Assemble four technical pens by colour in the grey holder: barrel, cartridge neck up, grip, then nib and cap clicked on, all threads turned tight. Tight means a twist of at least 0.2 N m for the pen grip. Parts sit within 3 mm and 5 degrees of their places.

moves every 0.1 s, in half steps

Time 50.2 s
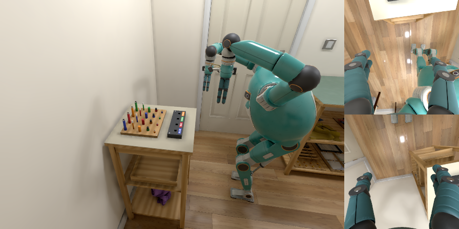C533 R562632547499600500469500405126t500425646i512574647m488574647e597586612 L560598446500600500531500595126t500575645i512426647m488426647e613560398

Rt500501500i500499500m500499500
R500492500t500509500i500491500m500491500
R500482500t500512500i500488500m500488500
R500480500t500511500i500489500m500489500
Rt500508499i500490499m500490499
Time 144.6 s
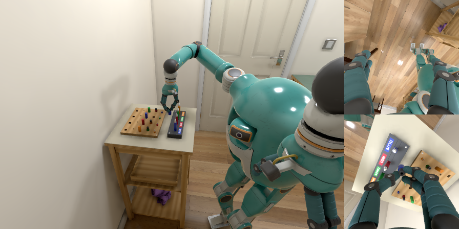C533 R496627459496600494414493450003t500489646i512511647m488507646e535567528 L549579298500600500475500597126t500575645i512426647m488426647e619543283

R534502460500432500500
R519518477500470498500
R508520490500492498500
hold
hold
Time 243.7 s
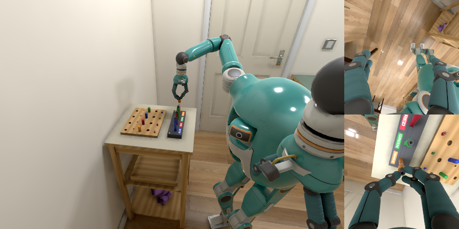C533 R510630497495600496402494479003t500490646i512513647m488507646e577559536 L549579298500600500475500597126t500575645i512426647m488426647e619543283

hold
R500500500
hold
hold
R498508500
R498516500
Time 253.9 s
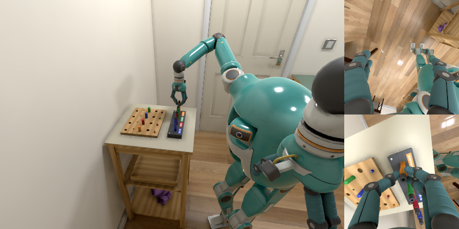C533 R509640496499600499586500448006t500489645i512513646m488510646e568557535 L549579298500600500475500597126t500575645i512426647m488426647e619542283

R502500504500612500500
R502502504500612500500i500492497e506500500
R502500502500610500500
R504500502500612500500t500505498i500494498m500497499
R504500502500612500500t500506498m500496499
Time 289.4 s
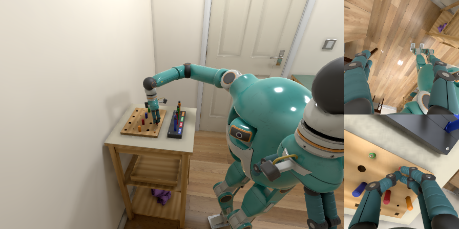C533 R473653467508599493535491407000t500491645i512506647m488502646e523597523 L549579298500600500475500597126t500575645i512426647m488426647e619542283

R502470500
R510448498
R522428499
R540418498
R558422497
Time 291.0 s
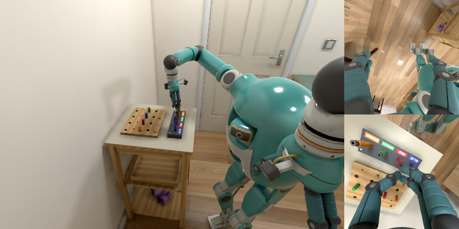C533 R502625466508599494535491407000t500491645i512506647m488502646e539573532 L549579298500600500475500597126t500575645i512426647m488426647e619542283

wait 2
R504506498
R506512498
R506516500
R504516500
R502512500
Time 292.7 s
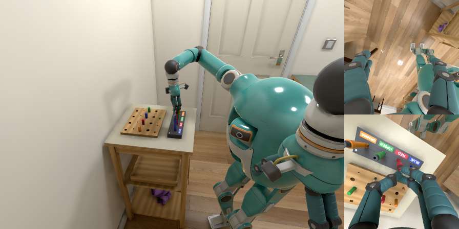C533 R503631465508599494535491407000t500493644i512506646m488502646e539574532 L550579298500600500475500597126t500575645i512426647m488426647e619542283

R502526502
hold
R502524502
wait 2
R502518502
R502512502
R500504502
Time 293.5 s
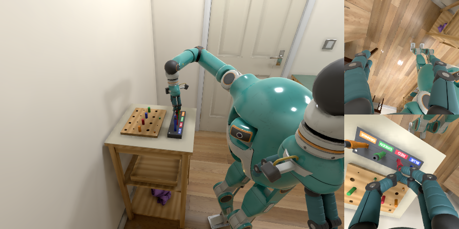C533 R503631465508599493535491407000t500494644i512507646m488502646e539574532 L550579298500600500475500597126t500575645i512426647m488426647e619542283

R500498502
R500492500
R502488500
R500488500t500505498
R500492500
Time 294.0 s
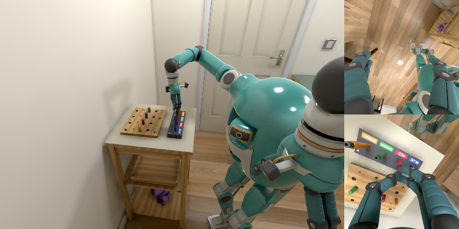C533 R504629466508599494535491407000t500492645i512506647m488501646e539573532 L549579298500600500475500597126t500575645i512426647m488426647e619542283

R500496500
R500498500
hold
hold
hold
R500508500t500503499i500498499m500498499
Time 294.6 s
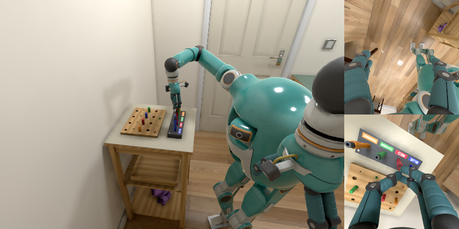C533 R504628466508599494535491407000t500493645i512506647m488501646e539573532 L549579298500600500475500597126t500575645i512426647m488426647e619542283

R500516500t500499500i500499500m500499500
Rt500498500i500502500m500502500
Rt500497500i500503500m500503500
Rt500497500i500504500m500505500
R500498500t500492500i500508500m500512500
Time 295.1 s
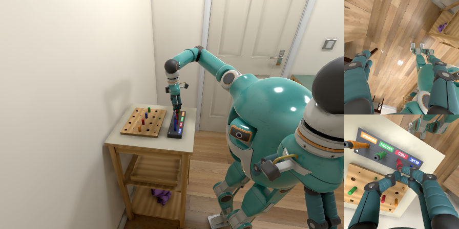C533 R504630466508599494535491407000t500489645i512508647m488504646e539574532 L549579298500600500475500597126t500575645i512426647m488426647e619542283

R500486500t500487500i500513499m500517500
R496472502t500490500m500515500
R477472515i500508500
R457482530
R436508545
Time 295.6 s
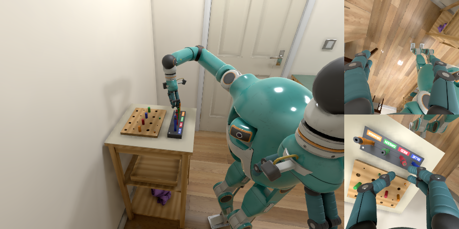C533 R499624469508599493535491407026t500478645i512521647m488521646e539573532 L549579298500600500475500597126t500575645i512426647m488426647e619542283

R423532555
R421550556
R426560553
R440574543
R456584532
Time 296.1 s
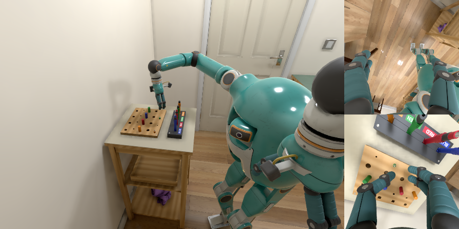C533 R479638482509599493535490407026t500478645i512521647m488521646e534583531 L549579298500600500475500597126t500575645i512426647m488426647e619542283

R477576517
R492558506
R498532502
R500512500
hold
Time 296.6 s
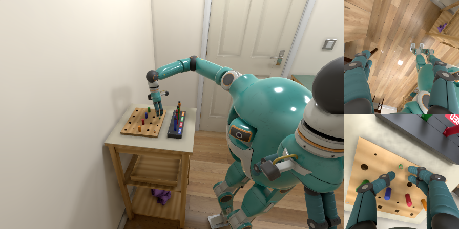C533 R476650485508599493535491407026t500478645i512521647m488521646e533588531 L549579298500600500475500597126t500575645i512426647m488426647e619542283

hold
hold
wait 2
R500508500t500504500i500495500m500496500
R500514500
R500522500t500504500i500494499
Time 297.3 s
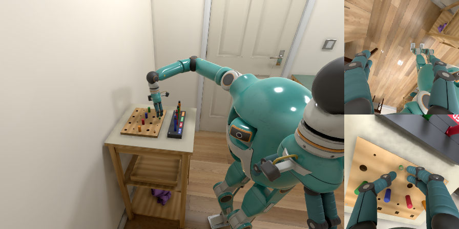C533 R476652485508599493535491407020t500481645i512518647m488518646e533589531 L549579298500600500475500597126t500575645i512426647m488426647e619542283

R500524500t500504500i500494499m500496500
R500518500t500504500i500495500m500496500
R500508500t500504500i500496500m500496500
Rt500504500i500496500m500496500
R500502498t500504500i500495500m500496500
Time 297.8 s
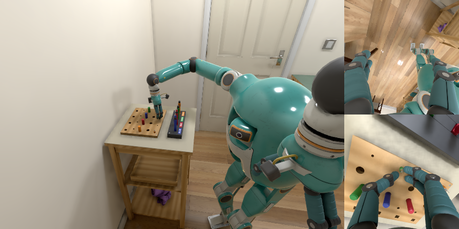C533 R476655485508599493535491407008t500487645i512511646m488513646e533590531 L549579298500600500475500597126t500575645i512426647m488426647e619542283

Rt500504500m500496500
R500500500t500504500i500496500m500496500
Rt500504500i500495500m500496500
Rt500504500m500496500
Rt500504500m500496500
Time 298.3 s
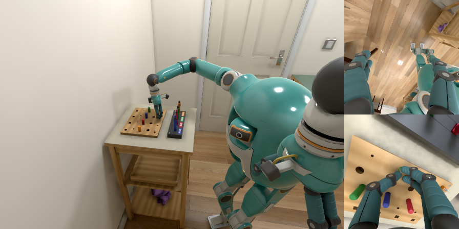C533 R476655485508599493535491407000t500492646i512506647m488508646e533590531 L549579298500600500475500597126t500575645i512426647m488426647e619542283

Rt500501500i500499500m500501500
Rt500501499i500497499m500500499
R500500500m500501500
R500498500t500503499i500496498m500498500
hold
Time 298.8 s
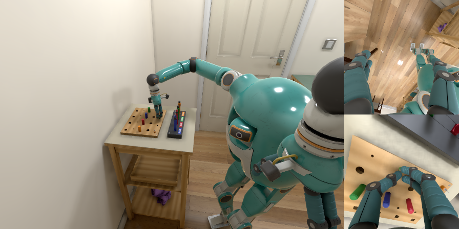C533 R476655485508599493535491407000t500492645i512506647m488507646e533590531 L549579298500600500475500597126t500575645i512426647m488426647e619542283

R500496500
R500494500i500497499
R500494500
R500494500
R500492500
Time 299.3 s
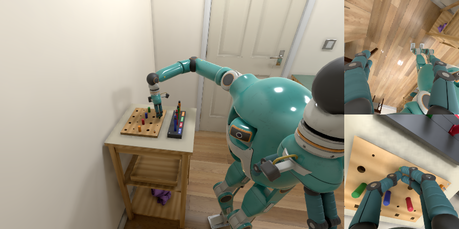C533 R476654485508599493535491407000t500493645i512506647m488506646e533590531 L549579298500600500475500597126t500575645i512426647m488426647e619542283

R500490500
R500482500
R502470498
R510448498
R520428497
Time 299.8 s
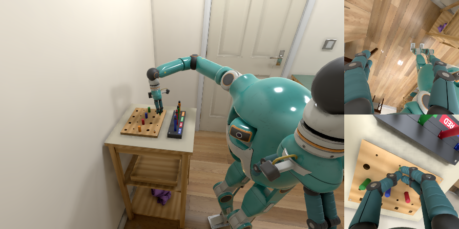C533 R478645484508599493535491407000t500493645i512506647m488506646e534586531 L549579298500600500475500597126t500575645i512426647m488426647e619542283

R538418494
R556420491
R573430489
R581438488
R581448490
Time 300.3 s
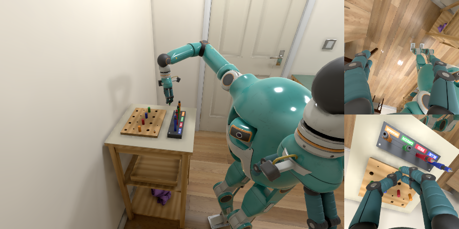C533 R495626482508600494535492407000t500493645i512506647m488506646e546566533 L549579298500600500475500597126t500575645i512426647m488426647e619542283

R575460489e569412489
R550488492e546448492
R524512497
R508518500
hold
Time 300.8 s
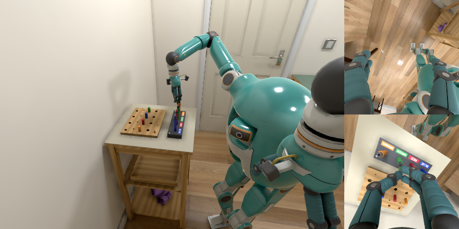C533 R505625480508599494535491407000t500493645i512506647m488506646e556553531 L549579298500600500475500597126t500575645i512426647m488426647e619542283

hold
R500500500
hold
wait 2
R504506500
R508512500
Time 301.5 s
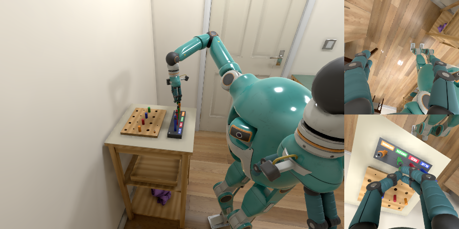C533 R505625480508599493535491407000t500493645i512506647m488506646e557553531 L549579298500600500475500597126t500575645i512426647m488426647e619542283

R506514502
R504516502
R502512500
hold
hold
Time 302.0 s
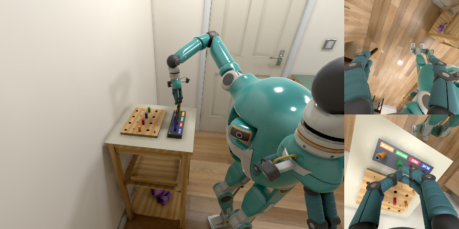C533 R506628481508599493535491407000t500493645i512506647m488506646e557553531 L549579298500600500475500597126t500575645i512426647m488426647e619542283

hold
R498504500i500495498
R498508500t500504498i500493497m500498499
R500512500
R500514500t500505498
R500518500i500494498
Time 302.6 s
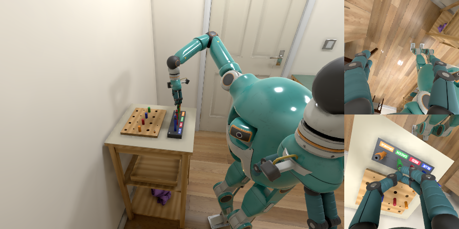C533 R506630480508599493535491407000t500494645i512505647m488505646e556554531 L549579298500600500475500597126t500575645i512426647m488426647e619542283

R500522502t500504499
R502524502t500503499
R502526502
R502526502
R502526502
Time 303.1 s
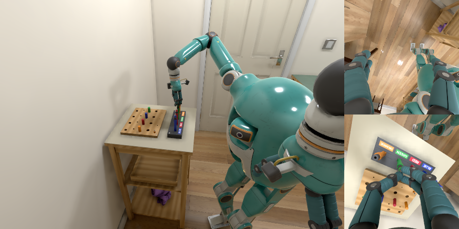C533 R506631480508599494535491407000t500495644i512507646m488505646e556554531 L550579298500600500475500597126t500575645i512426647m488426647e619542283

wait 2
R502520504
R502512502
R502506502
R502498502
R502492500t500504498i500494498
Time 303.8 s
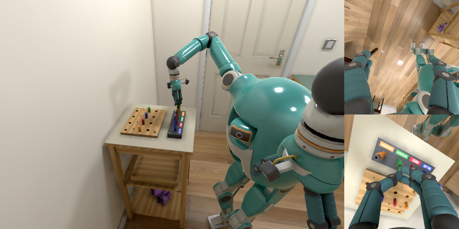C533 R506630481509599494535491407000t500494645i512506647m488505646e556554531 L549579298500600500475500597126t500575645i512426647m488426647e619542283

R502490500
R500490500t500505498
R500490500
hold
hold
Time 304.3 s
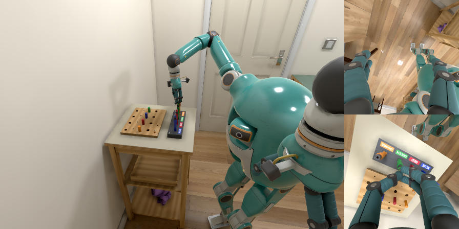C533 R506628481508599493535491407000t500494645i512505647m488505646e557553531 L549579298500600500475500597126t500575645i512426647m488426647e619542283

hold
hold
R500500500
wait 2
R500508500t500502499i500497499
R500516500t500499500i500499500m500499500
Rt500498500i500502500m500502500
R500504500t500497500i500503500m500503500
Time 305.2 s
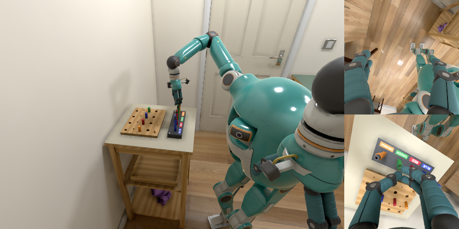C533 R506630481508599493535491407000t500492645i512507647m488505645e556553531 L549579298500600500475500597126t500575645i512426647m488426647e619542283

Rt500496500i500504500m500505500
R500498500t500492500i500509499m500509500
R500486500t500487500i500514499m500514501
R496476498
R477480481i500507500
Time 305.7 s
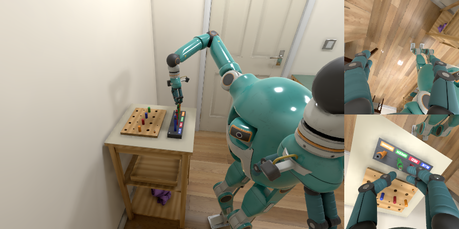C533 R505626480508599494535491407023t500479645i512520646m488519646e557553531 L549579298500600500475500597126t500575645i512426647m488426647e619542283

R460494462
R442512451m500502500e400624507
R432526445e390626487
R431532435e392610461
R429534433
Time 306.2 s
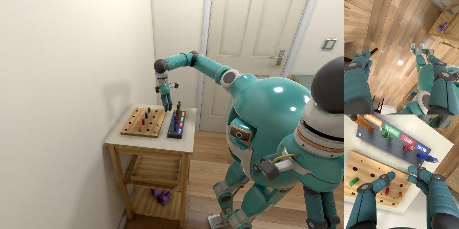C533 R488631466509599493535491407026t500478645i512521646m488521646e532581529 L549579298500600500475500597126t500575645i512426647m488426647e619542283

R429538433500500500500
R429542435
R436554445
R448566456
R469562473
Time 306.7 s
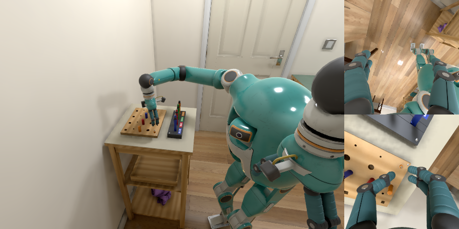C533 R472645451509599493535490407026t500478645i512521646m488521646e514598513 L549579298500600500475500597126t500575645i512426647m488426647e619542283

R487554487
R498534498
R500514500
hold
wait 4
R502508502t500504500i500496500m500495500
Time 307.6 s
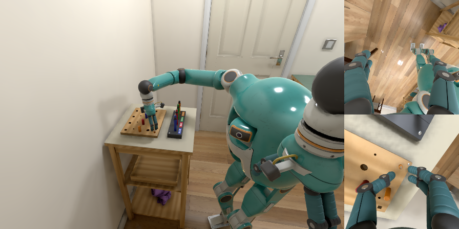C533 R471650450508599493535490407026t500478645i512521646m488521646e513601512 L549579298500600500475500597126t500575645i512426647m488426647e619542283

R502516502
R502522500i500495500
R500522500500498502500t500504500i500495500m500495500
R500518500t500504500i500495500m500495500
R500510500i500495500m500495500
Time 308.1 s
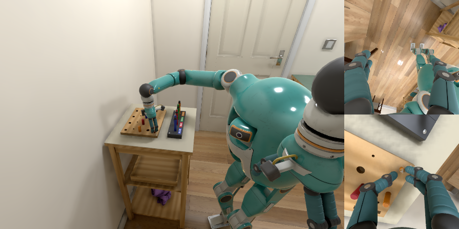C533 R471655450508599493536491407014t500483645i512515646m488515647e514603512 L549579298500600500475500597126t500575645i512426647m488426647e619542283

Rt500504500i500495500m500495500
Rt500504500i500495500m500495500
Ri500495500m500495500
Rt500504500i500495500m500495500
Rt500504501i500495500m500495500
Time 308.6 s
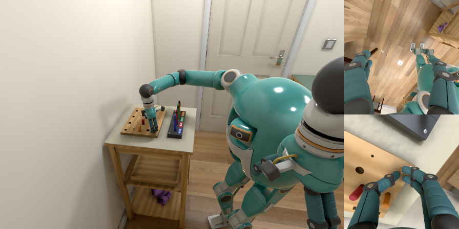C533 R471656450508599493536491407002t500489645i512508647m488508647e514603512 L549579298500600500475500597126t500575645i512426647m488426647e619542283

hold
Rt500502500i500499500
Rt500501499i500498499m500499499
R500500500
Rt500503499i500495499m500498500
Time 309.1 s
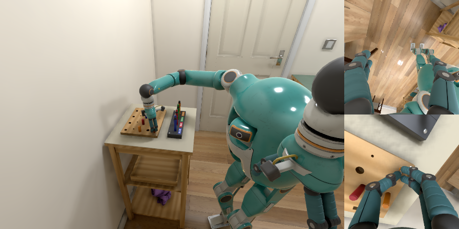C533 R471656450508599493536491407000t500491645i512506647m488504646e514603512 L549579298500600500475500597126t500575645i512426647m488426647e619542283

R500498500i500496499
R500496500
R500496500
R500496500m500499499
R500494500t500502499
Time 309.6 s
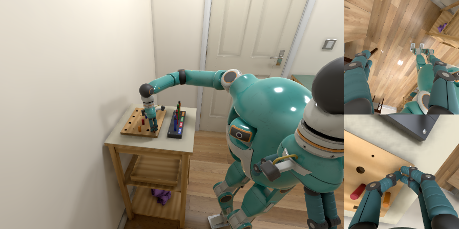C533 R471655450508599493536491407000t500491646i512506647m488503647e514603512 L549579298500600500475500597126t500575645i512426647m488426647e619542283

R500494500
R500492500
R500490500
R500482500
R504470504
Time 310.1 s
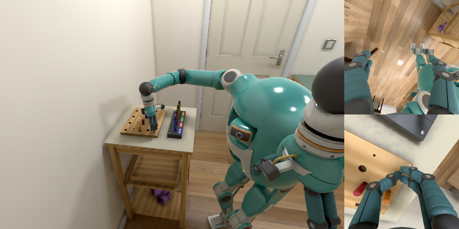C533 R471652450508599493536491407000t500491645i512506647m488503646e514602512 L549579298500600500475500597126t500575645i512426647m488426647e619542283

R513450517
R525438531
R538438550
R551446564500502498500
R557452573
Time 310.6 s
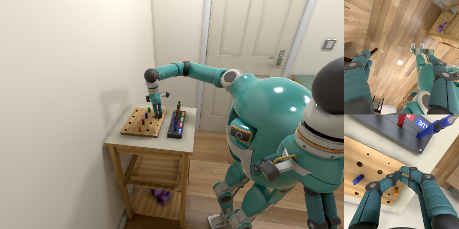C533 R479637461507599493535491407000t500491645i512506647m488503646e522591522 L549579298500600500475500597126t500575645i512426647m488426647e619542283

R559458575
R561460577
R561460577
R561458577
R559460575e617354489
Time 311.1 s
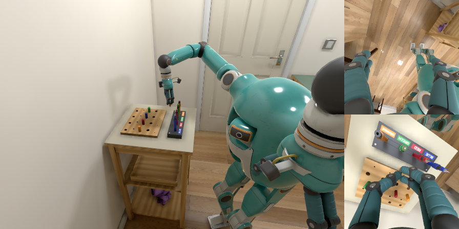C533 R496627481508599493535491407000t500491645i512506647m488503646e548564533 L549579298500600500475500597126t500575645i512426647m488426647e619542283

R557466573e607378473
R553476568e593414472
R536500548
R519516525
R506518510
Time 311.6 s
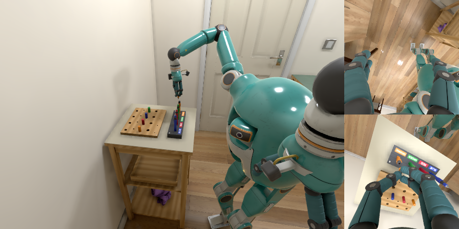C533 R507624495508599493535490407000t500491645i512506647m488503646e567544528 L549579298500600500475500597126t500575645i512426647m488426647e619542283

hold
hold
hold
hold
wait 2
R504506500
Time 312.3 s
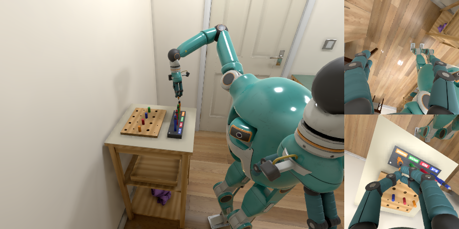C533 R507625495509599493535491407000t500491645i512506647m488503646e567544528 L549579298500600500475500597126t500575645i512426647m488426647e619542283

R510512502
R510516502
R504516502
R502512500
hold
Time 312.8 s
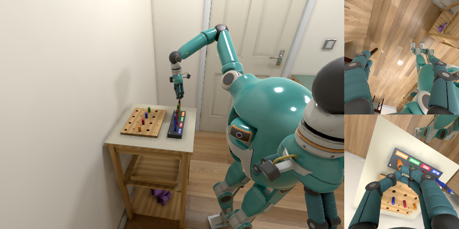C533 R509628495509599493535491407000t500491645i512506647m488503646e568544527 L549579298500600500475500597126t500575645i512426647m488426647e619542283

hold
hold
R498504500t500503499i500495498
R498508498
R498512498m500499500
R500514500
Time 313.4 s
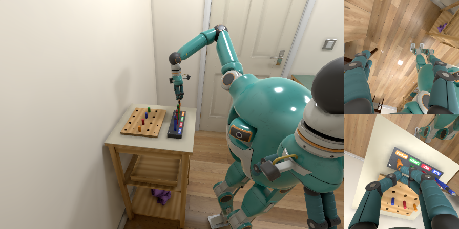C533 R508630495508599493535491407000t500492645i512505647m488503646e567544528 L549579298500600500475500597126t500575645i512426647m488426647e619542283

R500516500
R500520500
R500522500
R502526500t500503499m500498499
Rt500503499
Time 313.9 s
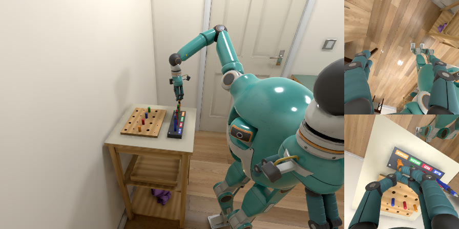C533 R508631495508599493535491407000t500493644i512507647m488503646e566545528 L550579298500600500475500597126t500575645i512426647m488426647e619542283

R502524502t500504499i500493498m500497499
hold
hold
R500518500
R500512500
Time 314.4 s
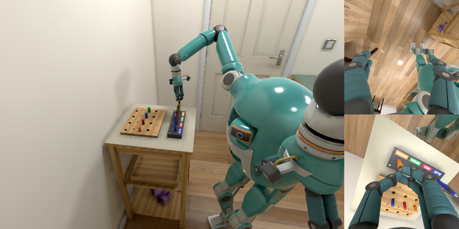C533 R508631495509599493535491407000t500493644i512507647m488502646e566545528 L550579298500600500475500597126t500575645i512426647m488426647e619542283

R502504502500500500500
R502496502
R502492500
R500488498
R500488500t500503498i500496498m500499499
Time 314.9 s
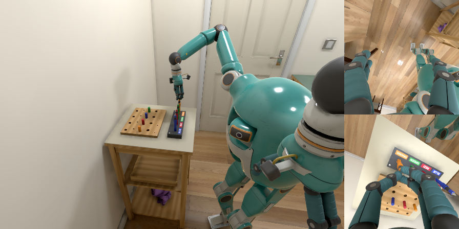C533 R509629495508599493535491407000t500492645i512506647m488502646e567544527 L549579298500600500475500597126t500575645i512426647m488426647e619542283

R500492500t500503499
R500496500
hold
Rm500499500
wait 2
R500508500t500502499i500498499m500499499
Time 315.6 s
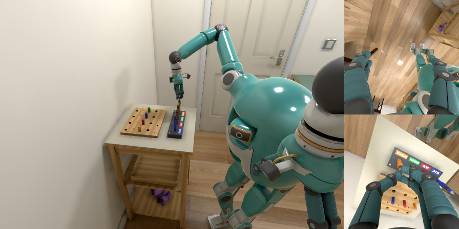C533 R509628495508599493535491407000t500492645i512506647m488503646e567544527 L549579298500600500475500597126t500575645i512426647m488426647e619542283

R500514500t500499500i500499500m500500499
R500512500t500498500i500502500m500502500
Rt500497500i500503500m500503500
Rt500496500i500504500m500505500
R500498500t500492500i500508499m500510500
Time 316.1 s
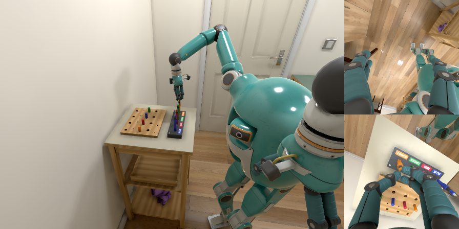C533 R509630495508599493535491407001t500489645i512509647m488505646e567544527 L549579298500600500475500597126t500575645i512426647m488426647e619542283

R500484500t500485500i500515499m500518500
R494472500t500485500i500516500m500519501
R468478497
R440494491502500502500i500507500
R414514488502500504500
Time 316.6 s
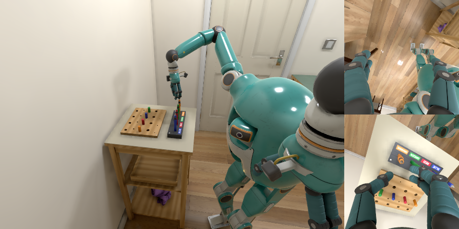C533 R502626494508600494535492407035t500473645i512526647m488525647e562547529 L550579298500600500475500597126t500575645i512426647m488426647e619542283

R400526487502500504500m500502500
R396534487504500504500
R398536487504500506500e404632504
R397536485504500506500e409614482 Le502500500
R399534485506500506500
